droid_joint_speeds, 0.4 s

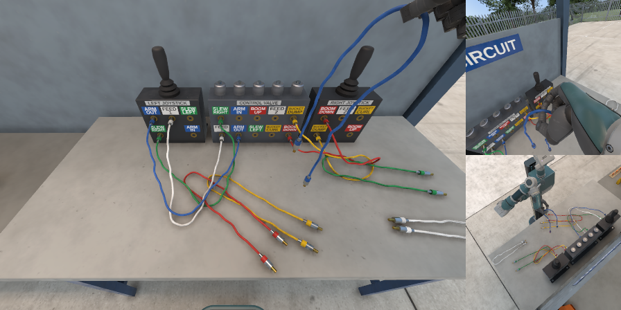R joints 135 67 -76 121 -97 106 -60, 434 -236 462, 58 38 -72, 54 -84 -2, 0, tips 19 36 106, 19 52 108, 6 45 63, -11 43 56, -22 42 51. Torso joints 658. Base. Head 0 47. Camera 132 -2 519, 68 0 -73, 0 -100 0

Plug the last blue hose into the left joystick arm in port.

[0.00, 0.01, 0.00, 0.00, 0.00, 0.00, -0.01, 1.00, 0.000, 0.000, 0.000, 0.000, 0.000, 0.000, 0.000, 0.000, 0.000, 0.000, 0.000, 0.000, 0.000, 0.000, 0.000, 0.000, 0.000, 0.137, 0.001, 0.00, 0.00]
